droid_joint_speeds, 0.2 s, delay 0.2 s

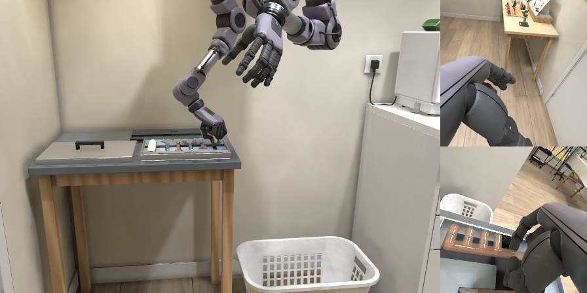R joints -40 -6 91 26 -76 -133, -38 -154 42, -7 -2 -100, -48 88 2, 1, tips 15 34 107, 22 56 109, 5 45 63, -12 42 56, -28 40 51. L joints -27 3 136 -10 -65 80, 370 293 369, 50 -43 -76, -49 -86 16, 96, tips 15 12 123, 26 -105 124, 5 -106 125, -16 -106 122, -40 -102 103. Torso joints 737. Base. Camera 1023 855 439, -71 -65 -28, -68 73 1

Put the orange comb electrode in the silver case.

[0.12, 0.03, -0.24, 0.03, 0.13, 0.02, 1.00, 0.000, 0.000, 0.000, 0.000, 0.000, 0.000, 0.000, 0.000, 0.000, 0.000, 0.000, 0.000, 0.000, 0.000, 0.000, -0.01, 0.00, 0.00, 0.00, 0.00, 0.00, 0.00, 0.000, 0.000, 0.000, 0.000, 0.000, 0.000, 0.000, 0.000, 0.000, 0.000, 0.000, 0.000, 0.000, 0.000, 0.000, 0.000, 0.000, 0.000, 0.00]
